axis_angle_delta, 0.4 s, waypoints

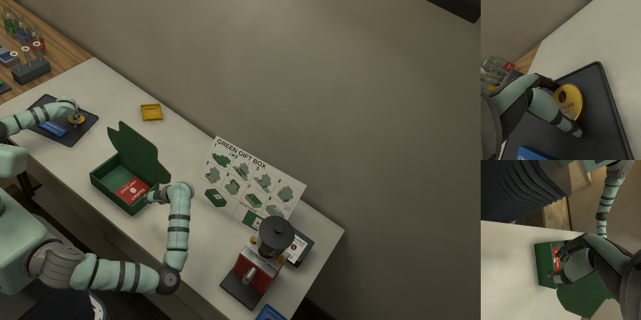R 466 -209 1021, 33 17 -93, -52 85 -3, 30, tips 12 18 104, 18 61 106, 4 61 105. L 617 433 877, 0 0 -100, -71 -70 0, 81, tips 13 10 103, 18 -88 104, 4 -90 105. Base. Camera -137 -732 2316, 59 24 -77, 57 -80 19

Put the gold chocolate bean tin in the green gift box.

right gripper: 3.1; thumb: 0.0 0.0 0.1; index: 0.0 0.0 0.0
left position: 0.0 0.0 0.0; rotation: -0.80 0.60 0.02 0.1; gripper: 7.2; thumb: 0.0 -0.5 0.1; index: 0.0 0.3 0.1; middle: 0.0 0.8 0.0
base: 0.0 0.0 0.0
